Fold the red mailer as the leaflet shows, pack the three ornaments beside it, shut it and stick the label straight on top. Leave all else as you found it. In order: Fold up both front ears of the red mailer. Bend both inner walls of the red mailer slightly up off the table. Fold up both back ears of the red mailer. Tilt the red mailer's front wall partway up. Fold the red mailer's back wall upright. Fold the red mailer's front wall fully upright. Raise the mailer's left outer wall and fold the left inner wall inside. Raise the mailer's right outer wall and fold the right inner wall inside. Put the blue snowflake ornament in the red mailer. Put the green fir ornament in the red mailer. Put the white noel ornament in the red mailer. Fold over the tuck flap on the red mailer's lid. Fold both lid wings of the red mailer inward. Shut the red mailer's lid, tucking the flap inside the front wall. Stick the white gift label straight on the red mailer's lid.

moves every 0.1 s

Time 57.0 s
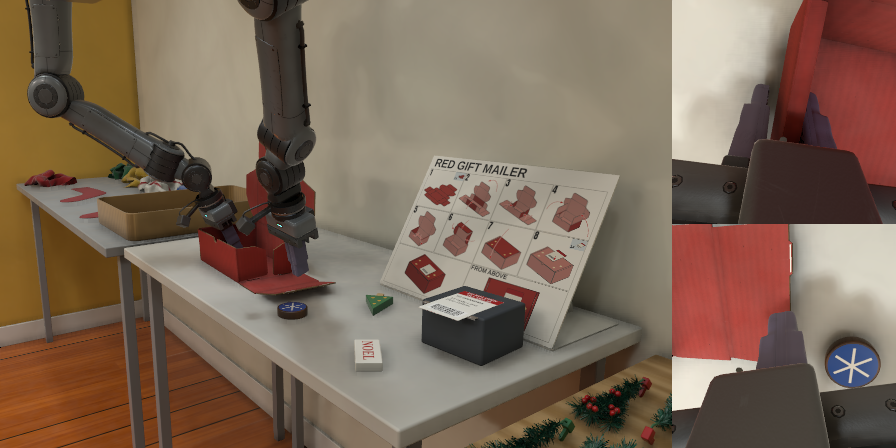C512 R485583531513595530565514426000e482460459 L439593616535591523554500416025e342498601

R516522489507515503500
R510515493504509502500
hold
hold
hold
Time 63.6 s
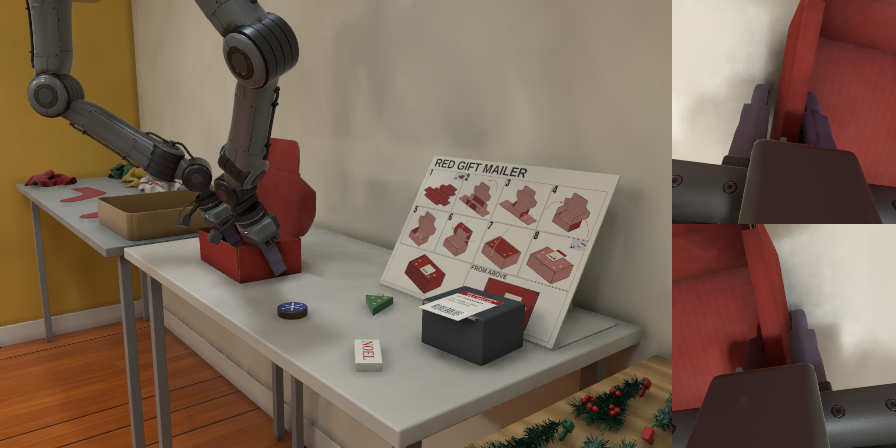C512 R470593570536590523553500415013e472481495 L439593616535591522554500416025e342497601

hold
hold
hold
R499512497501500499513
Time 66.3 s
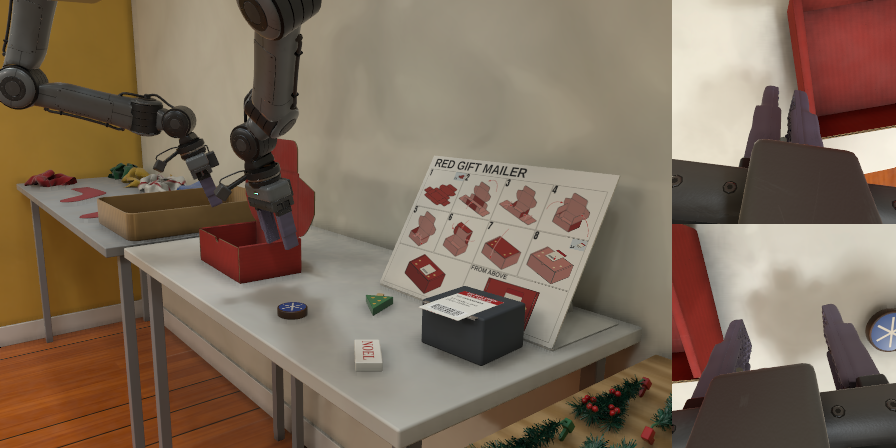C512 R476572541520597514560499420060e483465468 L427564618535593509519502402011e321492605

R509506452493496509508e503482479 L480493503499516504497
R511505452494496508500e503482480 L480493502499516504500e493498493
R510505452493496509509 L480493502499517504495e497500492
R510505453493496509500 L480493503499517504500e501502490
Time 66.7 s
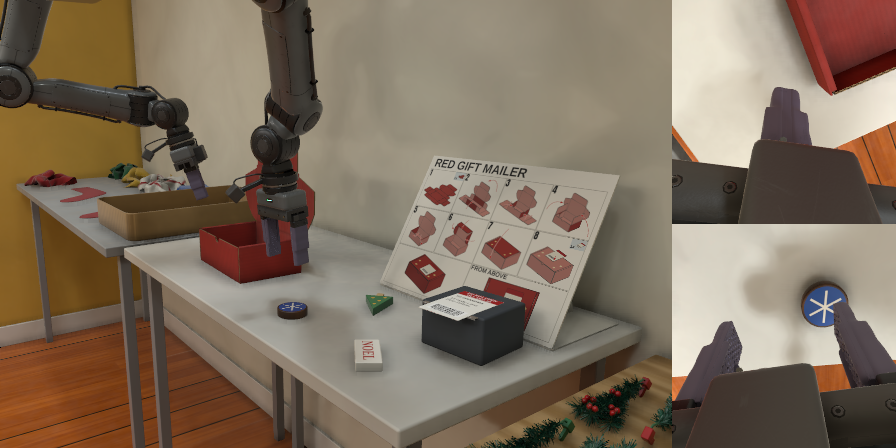C512 R480574520506600505565500424077e484457459 L418560619530595500494501400000e317491602

R510504456494496508500 L481493503499515504500e505502490
R506503472 L488496501499509503500
L496500500
R499501501
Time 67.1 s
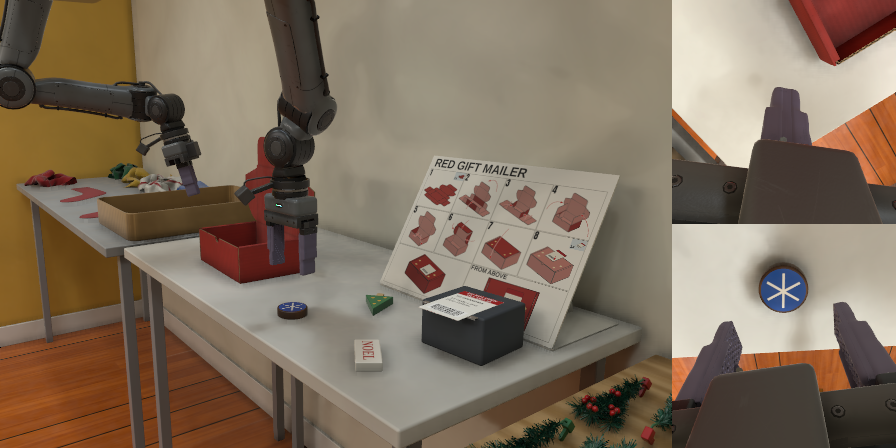C512 R482575510500600501567500426077e484453455 L413559620527596496483500401000e318492599

R500501501499500500500
hold
L500500500
R500504500
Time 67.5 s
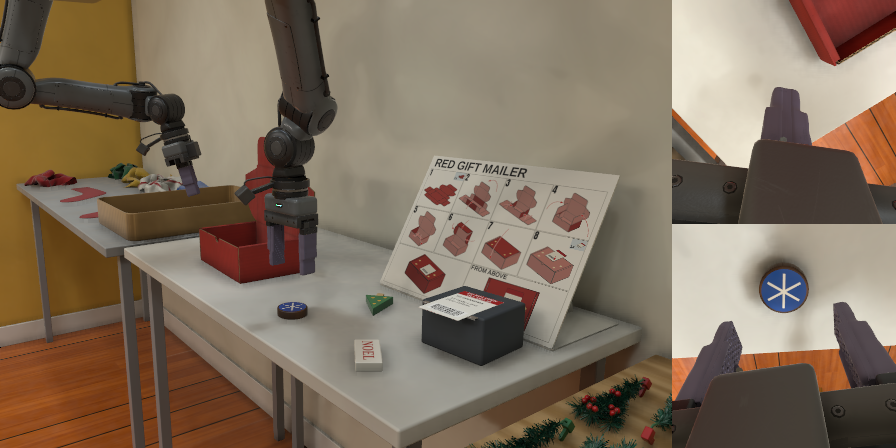C512 R482575511500600500567500426077e484453455 L413559620527596496483500401000e319492599

R500522500
R499540500
R498541500
R499533500500499500500
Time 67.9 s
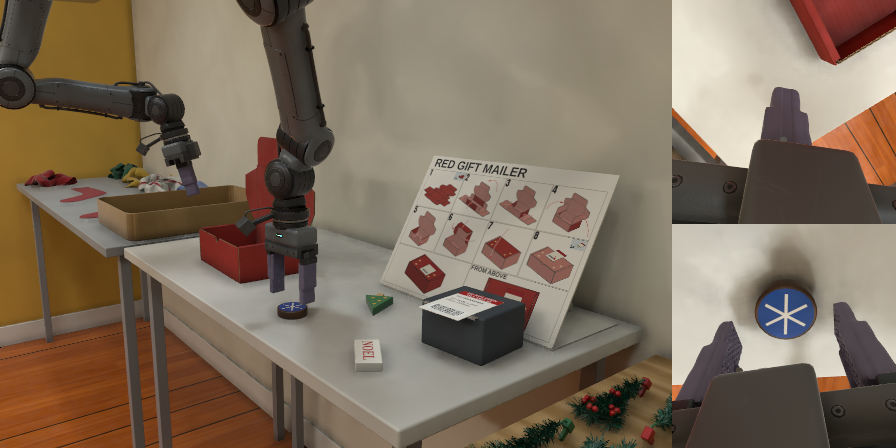C512 R482588511500600500567500426077e482461461 L413559620527596496483500401000e319492599

R500523499
R500515500
R500507500
R500502500
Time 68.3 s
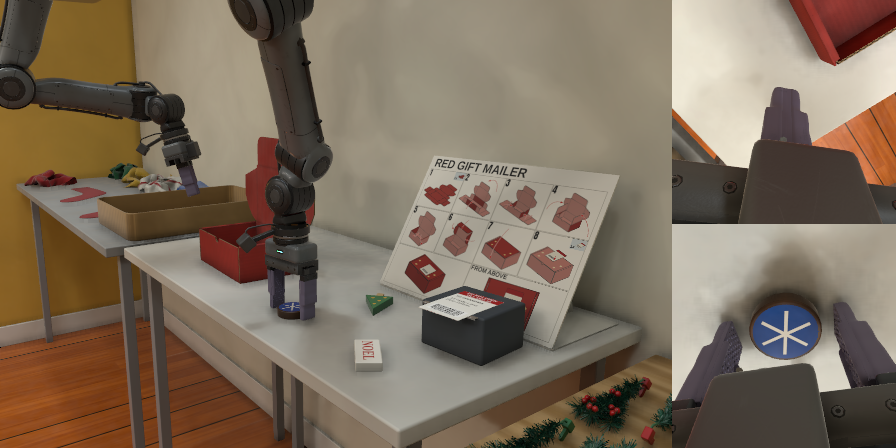C512 R482595510500600500568500426077e480465464 L413559620527596496483500401000e319492599

hold
R500500500500500500469
hold
hold
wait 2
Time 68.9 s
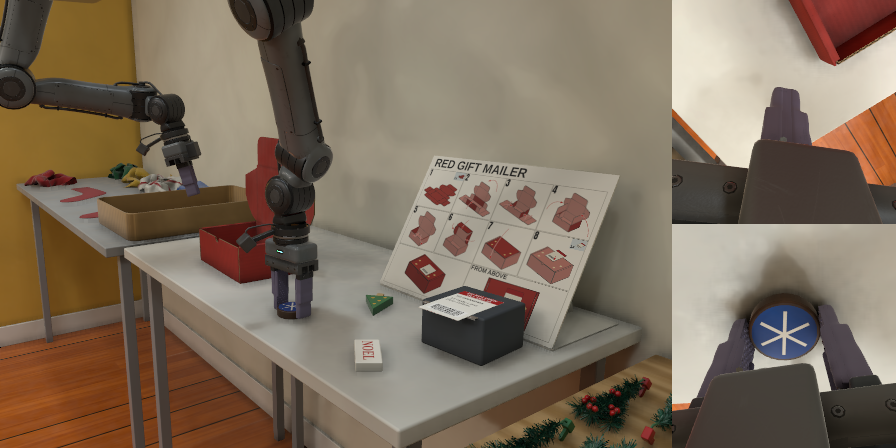C512 R482595511500600500568500426054e480465464 L413559620527596496483500401000e319492599

hold
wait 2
R500494500500500500490
R500484500
R501471499e508481486
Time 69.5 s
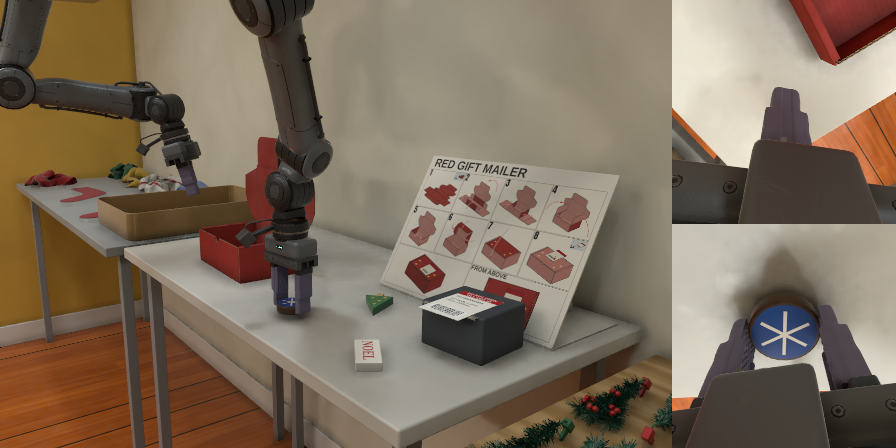C512 R482593511500600500568500426054e481464462 L413559620527596496483500401000e319492599

R500458499e509474481
R501462500e507477484
R500482500
hold
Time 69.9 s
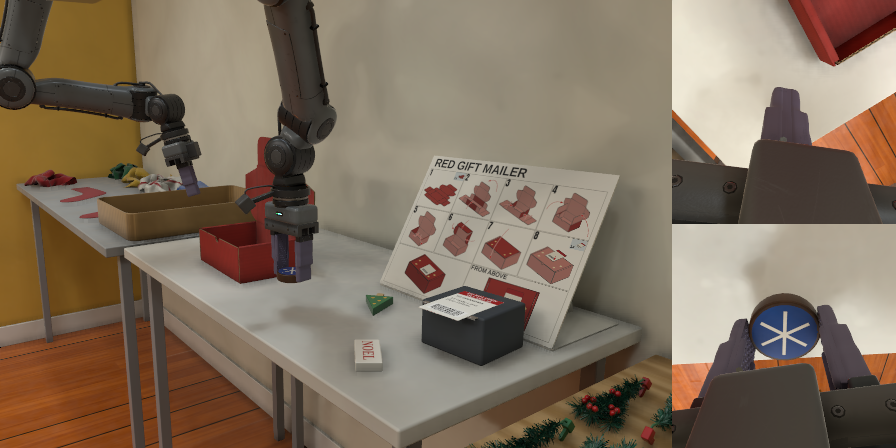C512 R482578510500600500568500426053e484455456 L413559620527596495483500401000e319492599

hold
hold
hold
hold
R493486515500502500500
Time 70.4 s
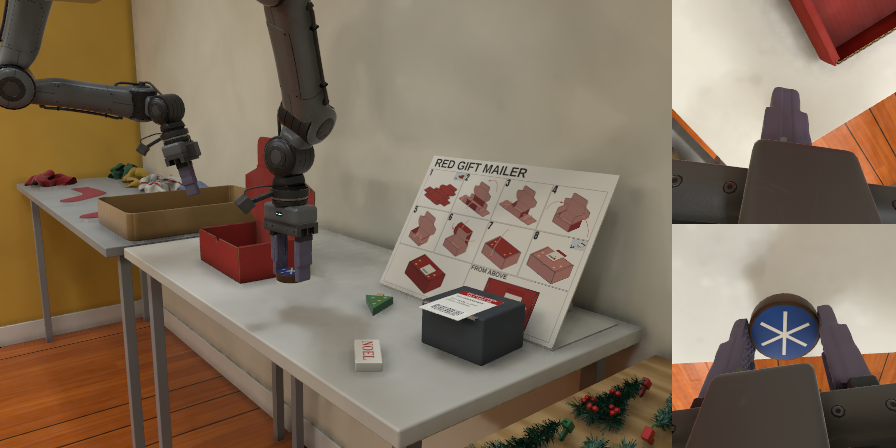C512 R482579510500600500568500426053e484455457 L413559620527596496483500401000e319492599

R485474530500503500500
R481476540500503500500
R480485542500503500500 L500500501500501500500
R478492543500503500500
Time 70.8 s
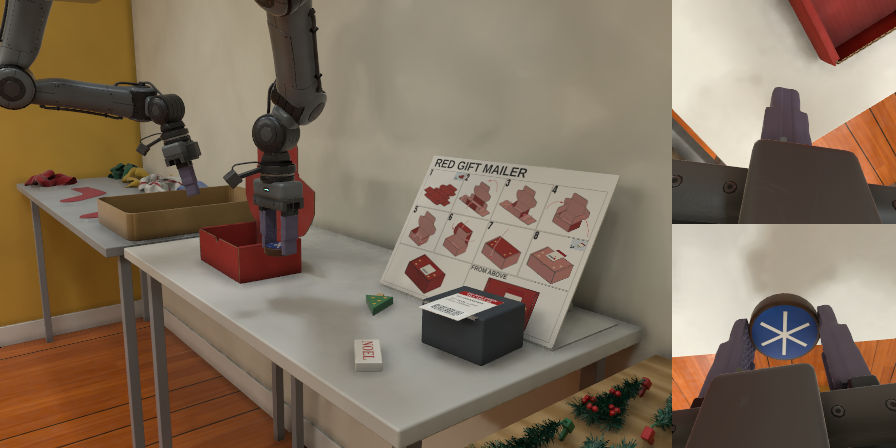C512 R475570524500600500565500424053e485458463 L413559620527596495483500401000e319492599

R478496544500503500500e502519536 L500500500
R478498545500503500500e501519540
R478499545500503500500
R477500544500503500500
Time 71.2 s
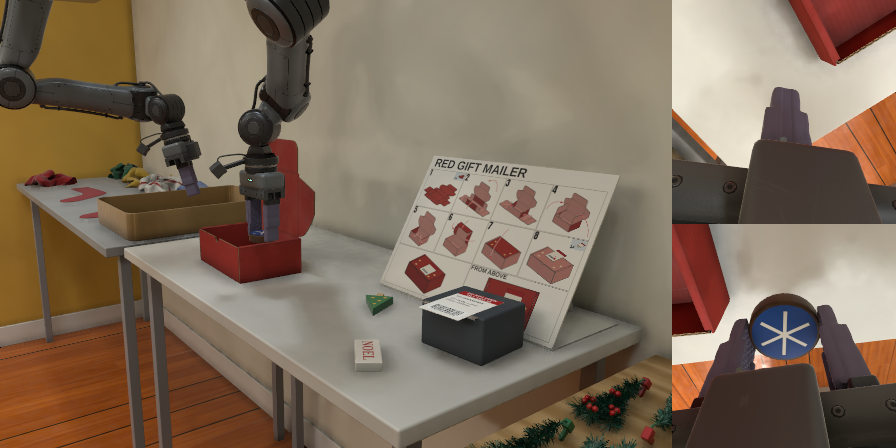C512 R464568545500600500561500420053e485467480 L413559620527596495482500402000e319492599

R478500544500503500500
R478500544500503500500
R478500545500503500500e489513545
R477500545500503500500e488510546
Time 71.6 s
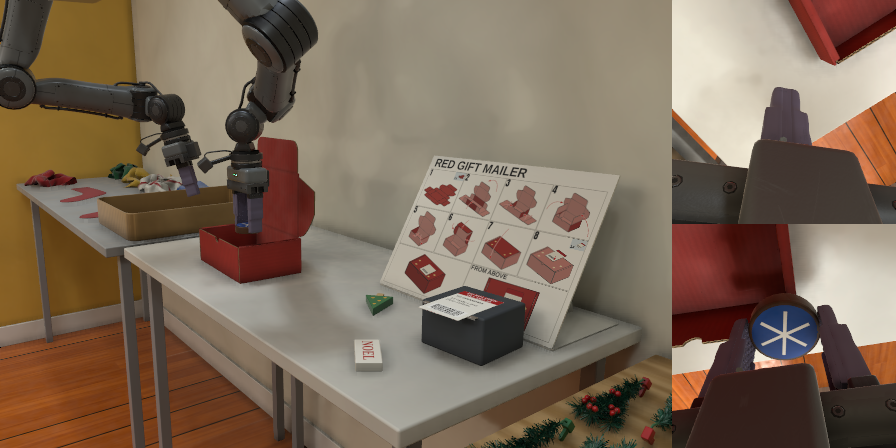C512 R455568562500600500557500418053e480475499 L413559620527596495482500402000e319492599

R479501543500503500500
R481511538
R485523530500502500500
R491536516
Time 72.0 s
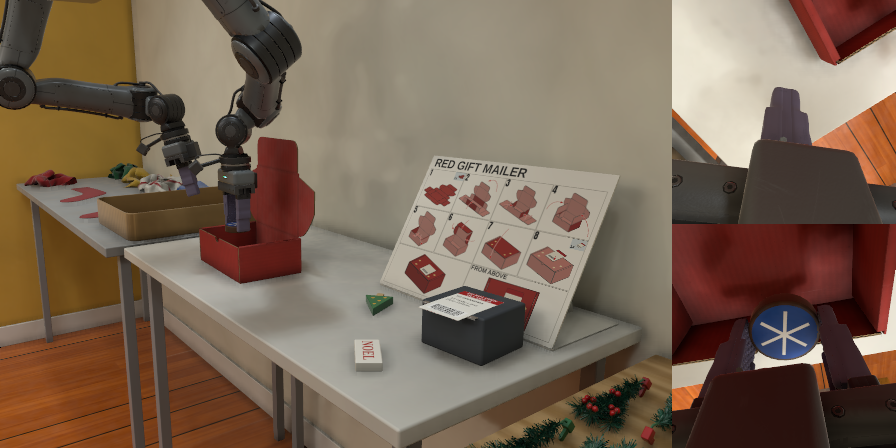C512 R446573582500600499554500416053e472479516 L413559620527596495482500402000e319492599

R497544505
R500541499e489506507
R501533499e491504507
R501523500e492503505
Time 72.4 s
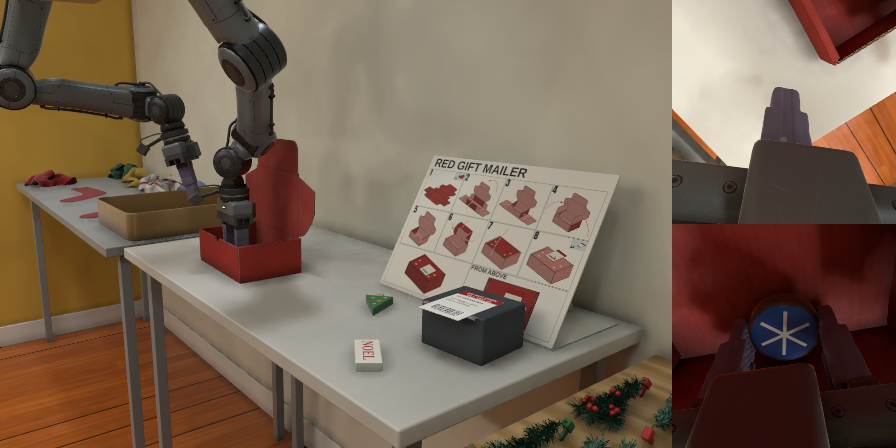C512 R445590583500600500553500415053e465482521 L413559620527596495482500402000e319492599

R500514499501500500511e494502503
R500507499
R501503499500500500500
hold
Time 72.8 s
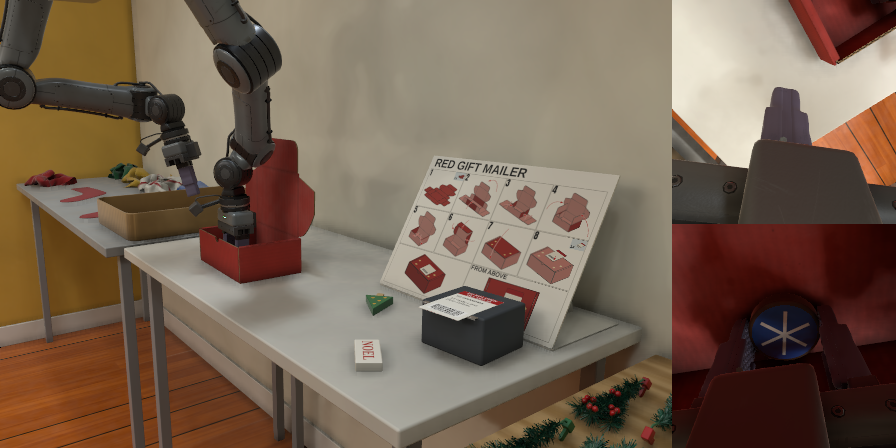C512 R445595583500600500553500415056e464483522 L413559620527596495482500402000e319492599

R500500500
hold
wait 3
R500479500
R500457500
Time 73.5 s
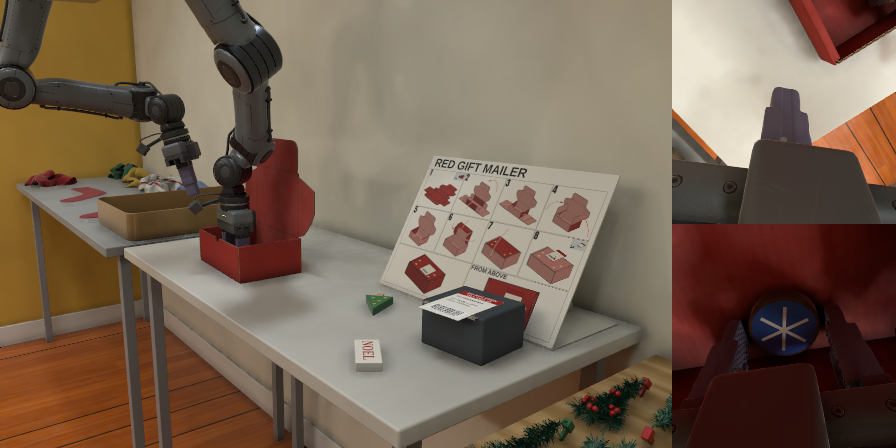C512 R445591583500600500553500415064e465482520 L413559620527596495482500402000e319492599

R503449500e520491488
R504453497500499500500
R514466485500495500500
R527481472499491500503
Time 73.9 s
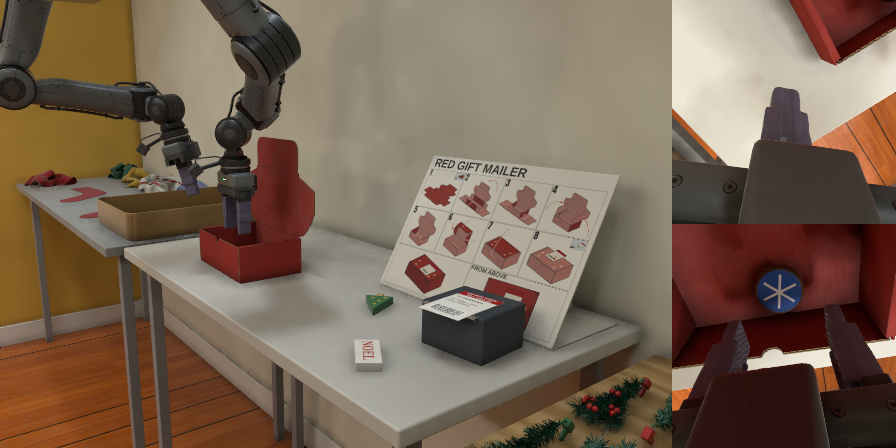C512 R448572580500600501556501417064e474478513 L413559620527596495483500402000e319492599

R534491464499489500500
R534496464500488500500
R534499463500488500500e520482466
R533499462500488500503e518480466
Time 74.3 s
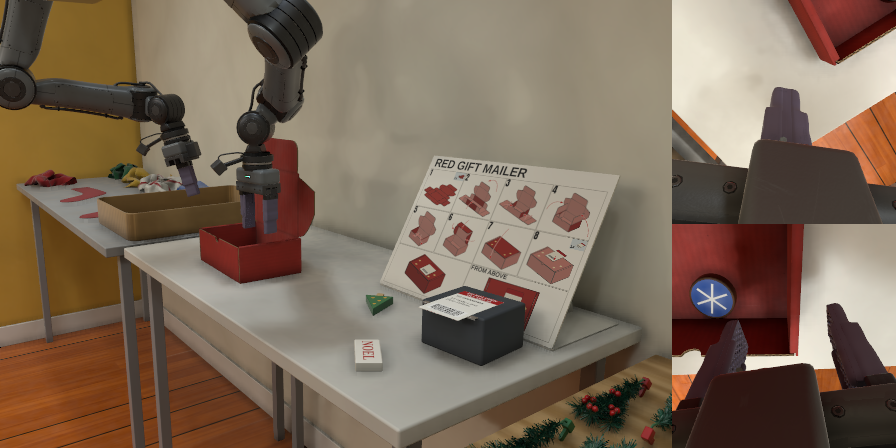C512 R461569566500600501568500427067e483472498 L413559620527596495482500402000e319492599

R531498461500490500500e514481464
R529498460500492501500e511482464
R533500464500491500500
R539503471500490500500
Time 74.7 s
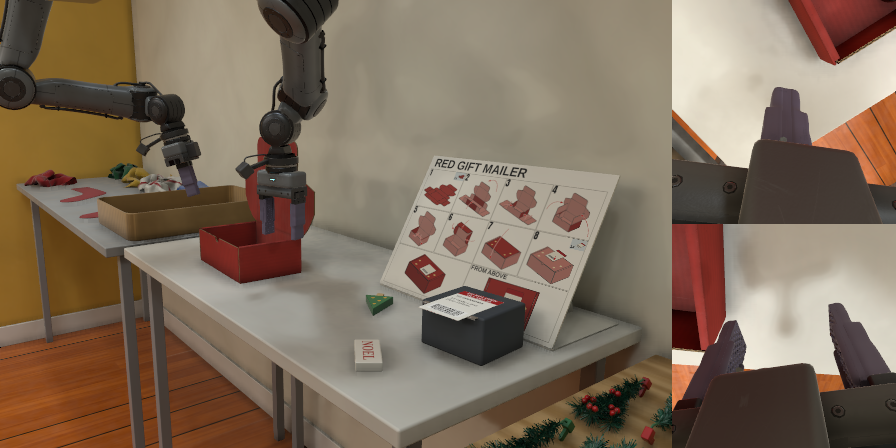C512 R477569548500600501580500440070e489463482 L413559620527596495482500402000e319492599

R543505476500489500500
R545506477500489500503
R545506477500489500500
R544506477500488500504
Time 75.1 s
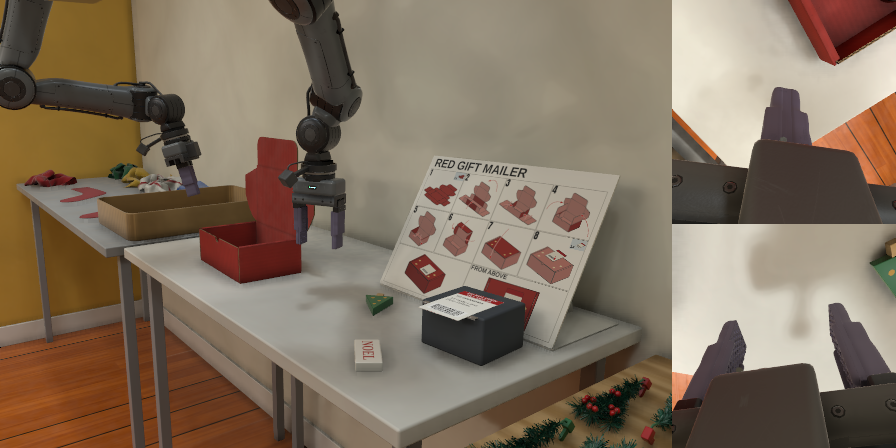C512 R496571537499600500589501454070e491458477 L413559620527596495482500402000e319492599

R544506478500488500500e506489499
R544506477499488499505
R546506478500488499500
R541506479500489500500
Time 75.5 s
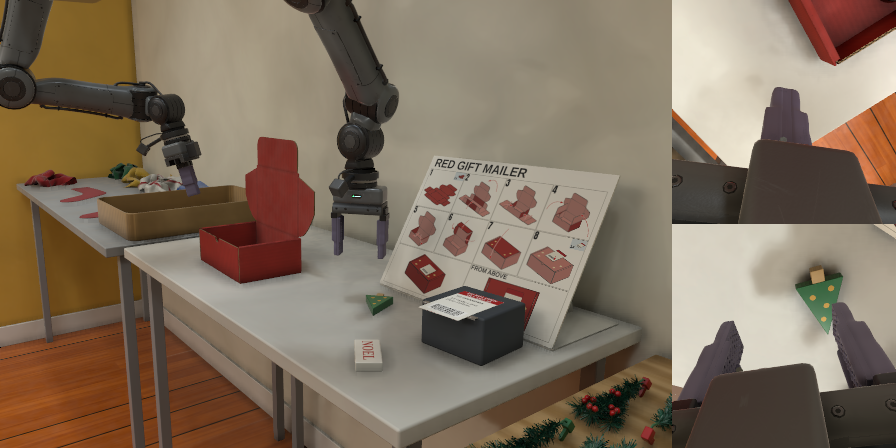C512 R516574527500600500596500471075e493454477 L413559620527596495482500402000e319492599

R525503487500494500500
R508501496
hold
hold
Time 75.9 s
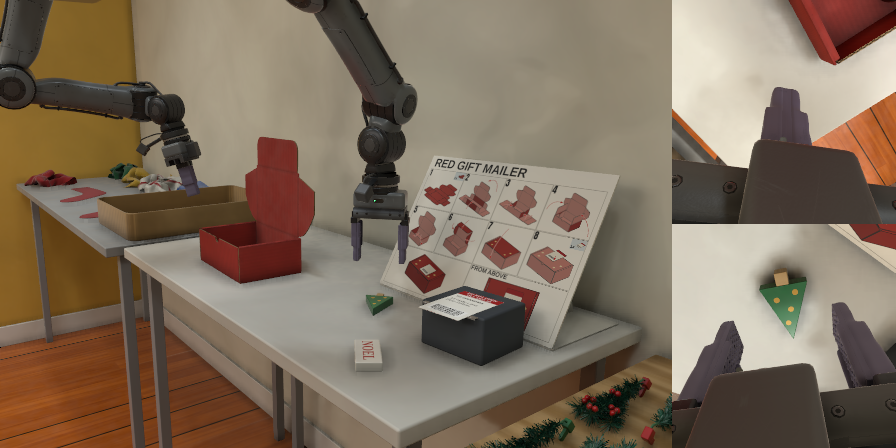C512 R523575524500600500597501476075e494454478 L413559620527596495482500402000e319492599

R500521501
R500542501500501500500
R497544501
R499533500
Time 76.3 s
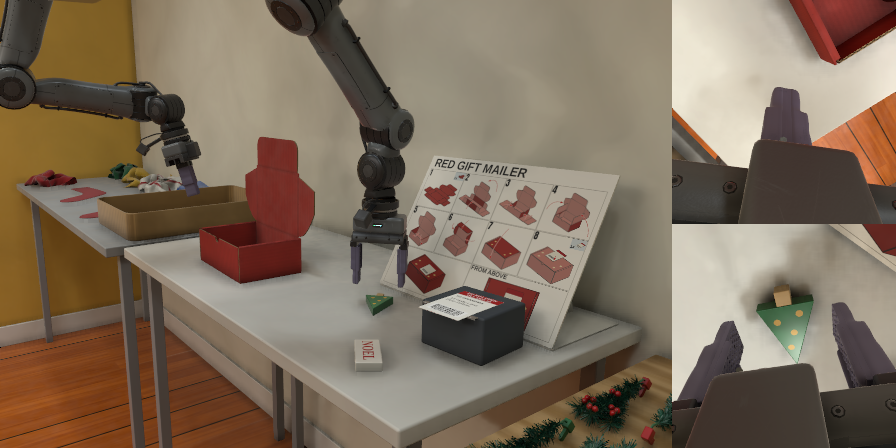C512 R522588524499600500597501476075e490463487 L413559620527596495482500402000e319492599

R501522499
R500515500
R500508500
hold
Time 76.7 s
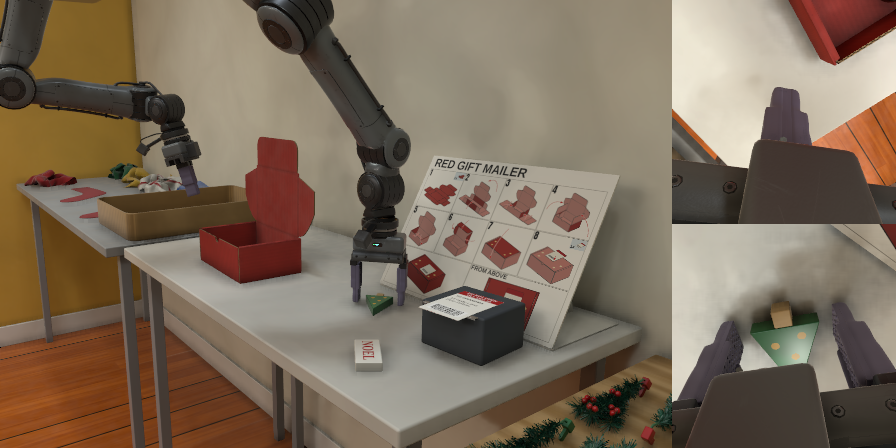C512 R522596524499600500597501476075e487468494 L413559620527596495482500402000e319492599

hold
R501499500500501500469
hold
R500500500
